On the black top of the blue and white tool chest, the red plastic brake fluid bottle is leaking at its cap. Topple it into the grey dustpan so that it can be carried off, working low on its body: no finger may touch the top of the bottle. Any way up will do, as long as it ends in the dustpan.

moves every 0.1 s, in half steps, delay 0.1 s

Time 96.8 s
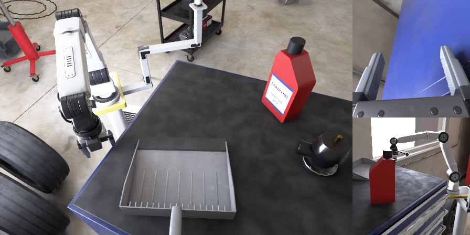C549 R434647339500600500594500534068

hold
R495484505
R487458514
R498434526496500499500
R524420539494498497500
R555424544487498494500
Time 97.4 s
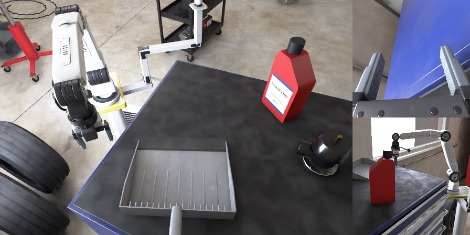C549 R435635344501600498594500534068

R580438542481496491500
R597456539477496490500
R604466534476494488500
R606474532476494488500
R608478530476496488500
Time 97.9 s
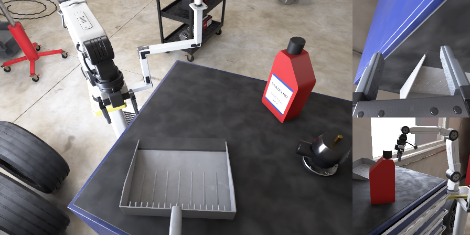C549 R459623354511597478592499538068

R610482531476496488500
R610484531476494488500
R611486529474494487500
R613488529474496487500
R613490529476496488500
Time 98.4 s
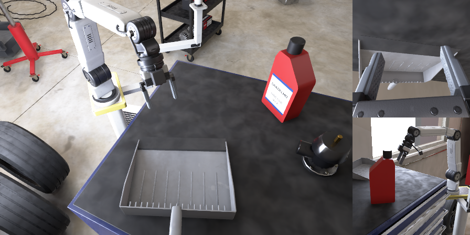C549 R488619362522588457591498542068

R613492529476494488500
R611492529476494488500
R611492529476494488500
R610494531476494488500
R612496531476494488500
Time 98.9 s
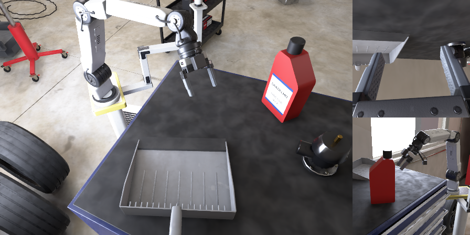C549 R517617370533574441588498547068

R612494531474496487500
R610494533473496489500
R610496535479496490500
R610498535485496491500
R598500533491498494500
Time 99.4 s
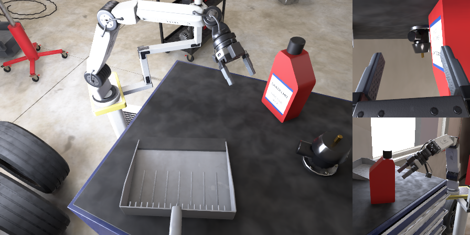C549 R546615379541558429586500550068

R580500530
R553500521
hold
R506500501
R500500500
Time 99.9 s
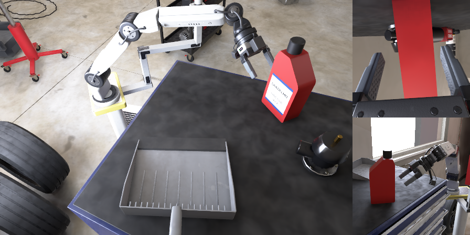C549 R558615384542556428586500550068

hold
R503502496
R513510482
R524518467500502500500
R530522456
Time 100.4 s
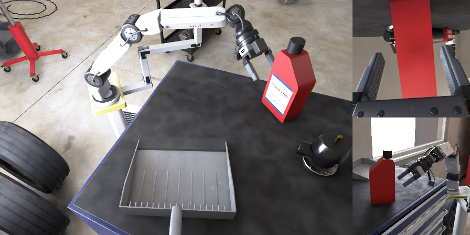C549 R561617380542556428587500550068

R528524452
R523520459
R516514474
R508508487
hold
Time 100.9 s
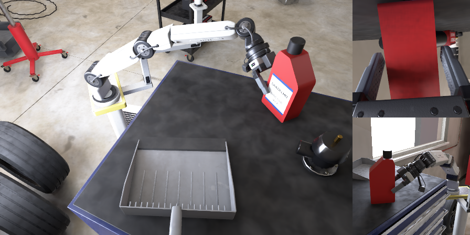C549 R566622372541556428587500550068

hold
R500500500500500502460
R500498500500500500460
R500500500500500500460
R500500500500500500490
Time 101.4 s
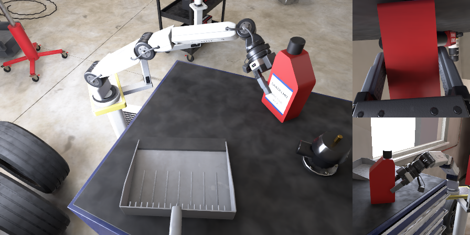C549 R566622372541556428587500550058

R500500500500500500490
R500500500500500500490
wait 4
R488500498500496500500
R476500496500490500500
R465500492500486500500
R455500490500482500500
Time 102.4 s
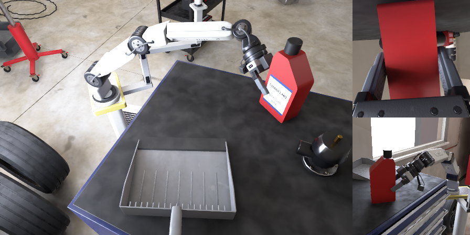C549 R562622371546556431583500555057

R443500486500480500500
R435500487500476500460
R428500484502472500500
R424500483502470502500
R426500481502472500500
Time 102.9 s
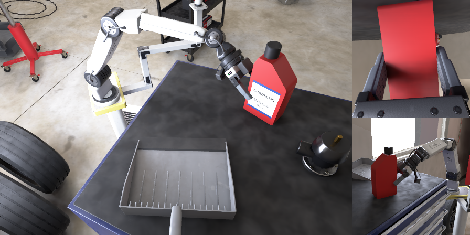C549 R546622368561556444568500573055

R432500484500474500500
R438500485500476500500
R442500484500478500500
R442500484502478500500
R442500484502478502500
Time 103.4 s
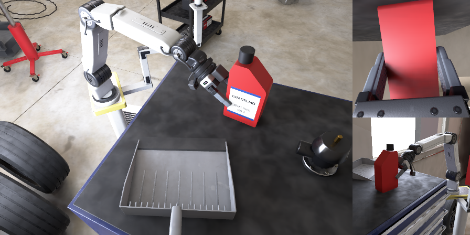C549 R530622364572556459550500587055

R444500484500478502500
R440500484500476500500
R430502482500472500500
R424500479500468500500
R422500479500466500500
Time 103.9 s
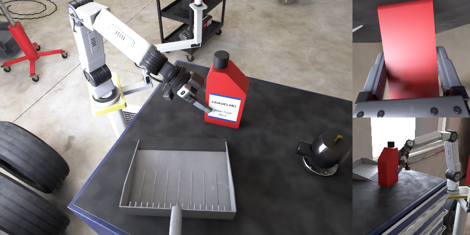C549 R513622360580556478527500596055

R421500477500466500500
R421500477500466500500
R427500478500468500500
R440500482500474502500
R458500487500482502500
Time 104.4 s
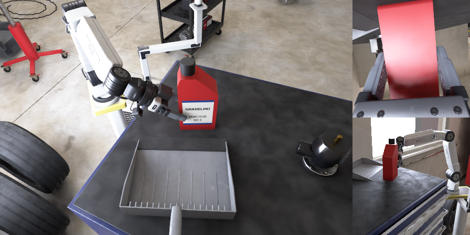C549 R495622354583555502498500600055

R477500494500490502500
hold
hold
R498500500500516500500
R498500498502528500500
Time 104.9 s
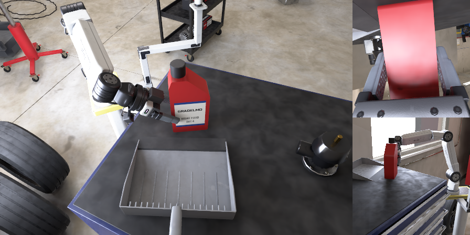C549 R492622353583556502497500600055

R499498494512522500500
R498494488525508498500
R497494483531502497500
R497496483531500497513
R498496486527500498500
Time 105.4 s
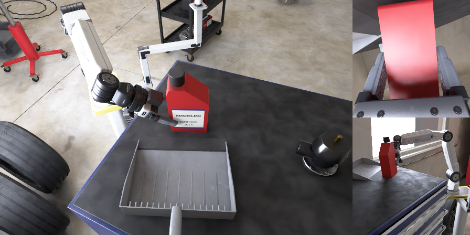C549 R491621350584555505507480598065

R500498488521500497500
R500498490519502497500
R500498490518502499500
R500500490518500499500
R492500488518500499500
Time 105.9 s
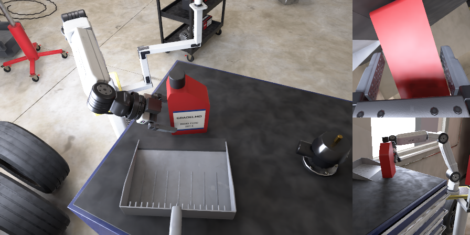C549 R491620348584552515507463593068

R454500484512500498500
R412494483
R395474486
R406450494
R437432502
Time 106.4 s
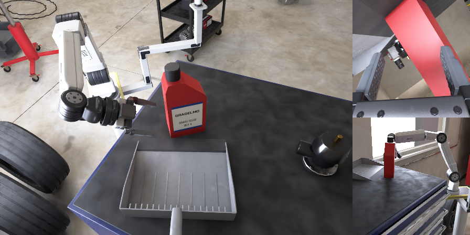C549 R472615344585550517506458590068

R465430502
R486452502
hold
hold
hold
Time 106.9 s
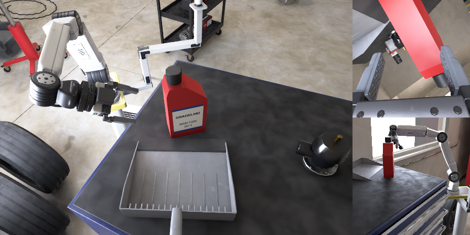C549 R467605345585550518506458590068

R500500500
hold
hold
hold
hold
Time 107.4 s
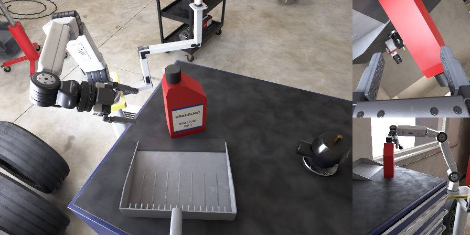C549 R467605345585550518506458590068

hold
R510508502490494498500
R522516502482488497500
R532522503475482494500
R538524504469480493500
R540524505467478492500
R539524507467478492500
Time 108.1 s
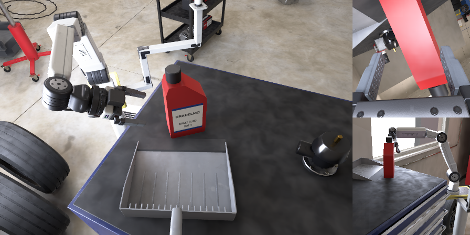C549 R474610345585550519492477597068

R543526507469480493500
R547526510471482493500
R555528511482488497500
R559528512
R549524510
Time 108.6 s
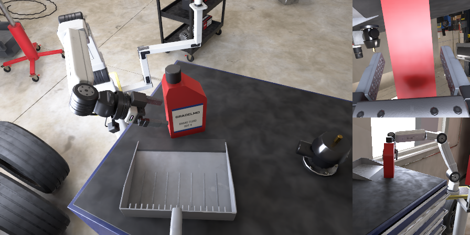C549 R487617348584550520477500597068

R533516508
hold
R506502501
hold
R500500500498500498460
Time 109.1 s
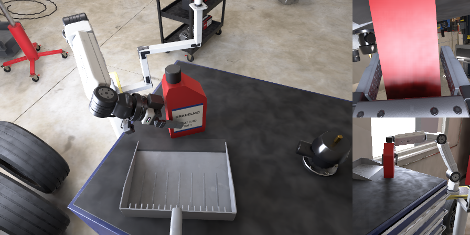C549 R493620349584550520477500597068

R498500500498500498460
R498498500500500500460
R500498500500500500490
R500498500500500500490
R500498500500500500490
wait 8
R499496506500516500500
R500496512500532500500
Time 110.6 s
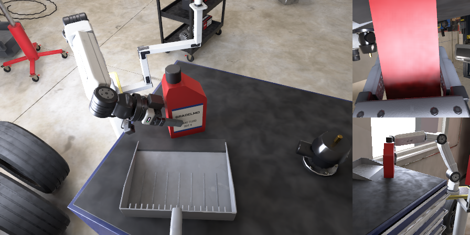C549 R493620349585550519478500598055

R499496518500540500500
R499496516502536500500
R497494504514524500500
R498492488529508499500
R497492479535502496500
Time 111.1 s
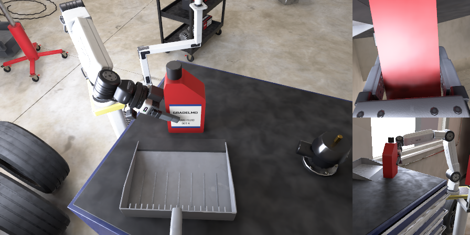C549 R493619352587550498506493600055

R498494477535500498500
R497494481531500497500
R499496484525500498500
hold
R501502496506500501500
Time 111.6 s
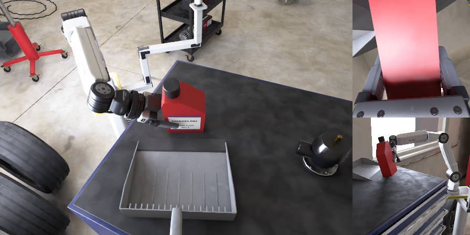C549 R492618347588547512505467594056

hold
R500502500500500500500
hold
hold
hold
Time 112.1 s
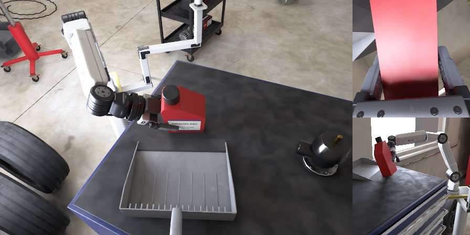C549 R492618347587547512505466594060

hold
hold
R492498499500500500513
R455498490
R412496481
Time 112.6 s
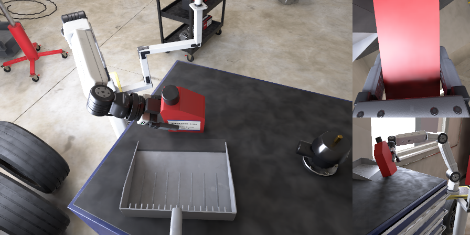C549 R491618346587547512505466594068

R395478482
R404452492
R429430498
R457432501
R480456501
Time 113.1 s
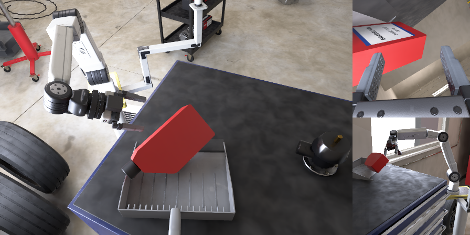C549 R469608344587547512505466594068

R494484501
hold
hold
R500500500
hold
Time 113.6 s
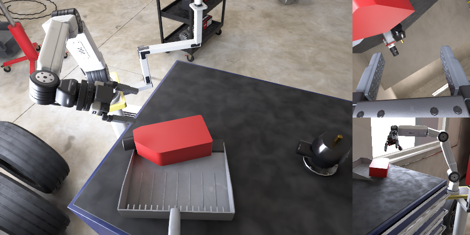C549 R467604344587547512505466594068

hold
R500502500
hold
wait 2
R509502506501510506500
R518504513502522512500
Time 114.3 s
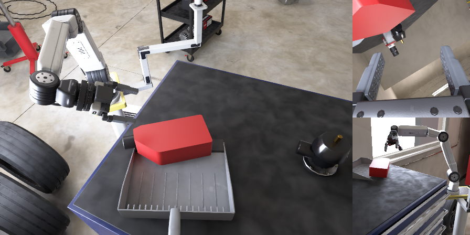C549 R468604344587548510508466594068

R525506518503530517500
R527510519503534519500
R527514519503536521500
R527516521503536521500
R525518518503534521500
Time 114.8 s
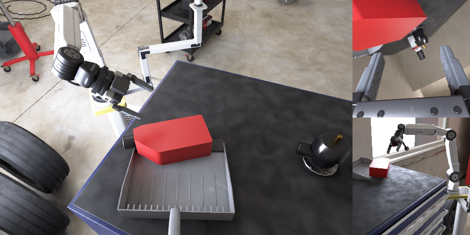C549 R475607349577562487541467585068

R526522516503534521500
R524526516505534521500
R522526516505534521500
R522528512503536521500
R521530510503536521500
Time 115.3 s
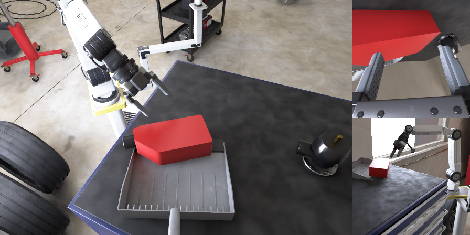C549 R481614353557576468570476567068

R519534509505534519500
R519534507505534519500
R518534503503536521500
R516536501503536521500
R517536497505536521500
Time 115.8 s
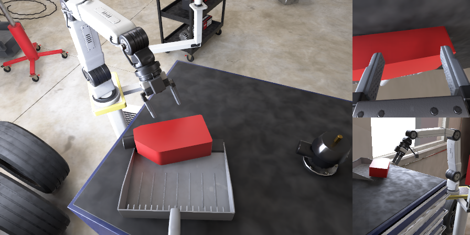C549 R486623355530585456591489541068

R519534493505534519500
R523532486504526515500
R526530480500518510500
R529518474
R529506474500502502500
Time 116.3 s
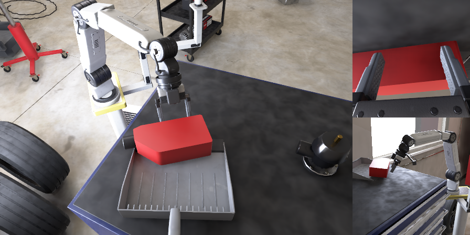C549 R492630351510588454598500521068

R529500474
R529500474
R529500472500500500500
R529500472
R529500474
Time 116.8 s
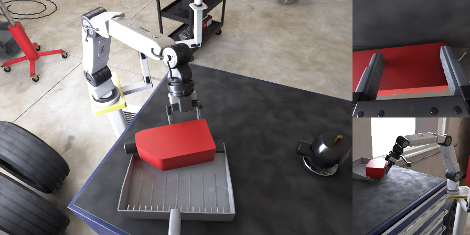C549 R499630344509588454598500521068

R528500476
R517502485
hold
R500500498
hold
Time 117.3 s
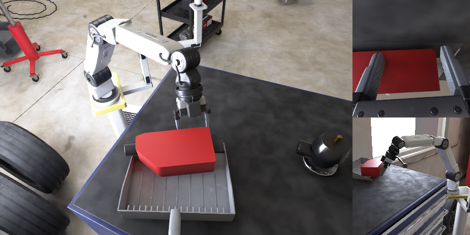C549 R503630341510588454598500521068

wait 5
R500496500500498500500
R498482510499486508500
R495468519495474517500
R492462523494468521500
R489466518494466521500
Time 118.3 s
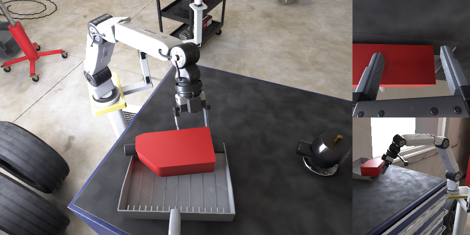C549 R503626343508588453594508533068

R484472511494466521500
R483478505494466521500
R482484499494468521500
R481488495494468521500
R479492490494466523500
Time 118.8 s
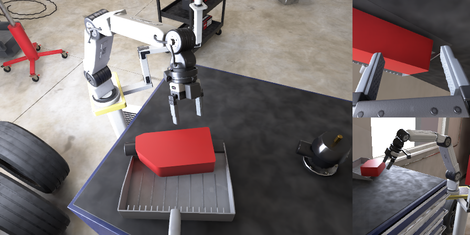C549 R498620345506587451577527558068

R480494488494466523500
R480498485494466521500
R481498483494468521500
R481500479494468521500
R482502477494466521500
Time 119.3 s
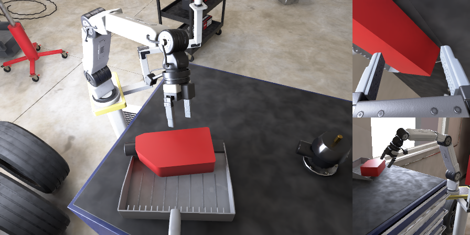C549 R493619341504585448549544575068

R482504475494466521500
R486504475494466521500
R488506474494468521500
R490506474494468521500
R494502477494466521500
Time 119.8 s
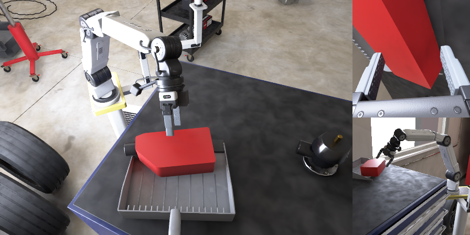C549 R489620335504583445515554583068

R498502477494468521500
R504502474496480513500
R513500472
R518500475
R522500477
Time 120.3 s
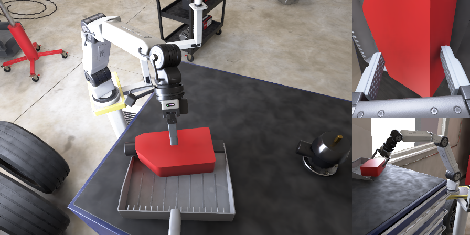C549 R490620328505582443493557582068

R524500478
R524500480
R514500486
hold
hold
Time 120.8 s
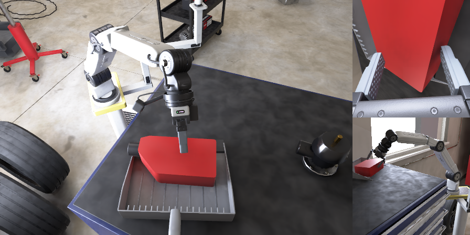C549 R495620324505582443493557582068

hold
R510500489496500499500
R520500479492500499500
R525502472490500500500
R523502473490500500500
R515502482
